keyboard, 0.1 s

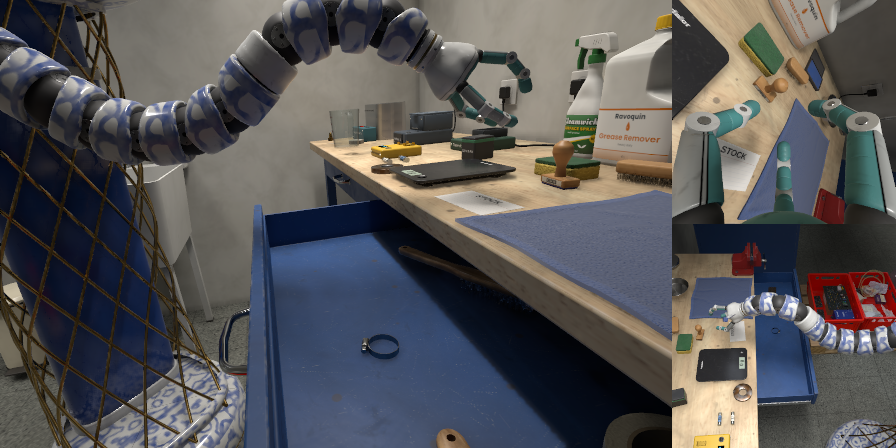R 279 28 612, 81 58 -4, 28 -44 -85, 63, tips 0 -39 147, 34 20 146, -34 19 146. Camera 319, -3 32 95, 100 8 0

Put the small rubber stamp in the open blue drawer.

> d7 f6
